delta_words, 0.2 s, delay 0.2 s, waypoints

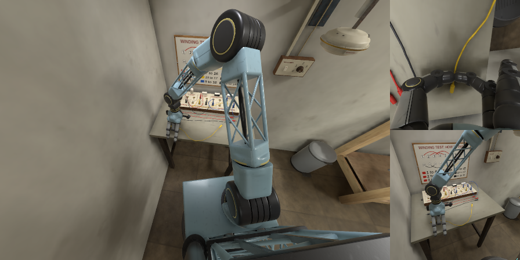R -133 774 581, -2 100 -7, -30 -8 -95, 0, tips 0 -12 157, 30 108 170, 0 6 158, -30 95 177. Base. Camera 786, 0 81 59, 100 0 0

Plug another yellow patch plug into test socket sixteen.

R right 2 down 6 tipaway 0t500512492i500500500m500480487r500501500 B500500500
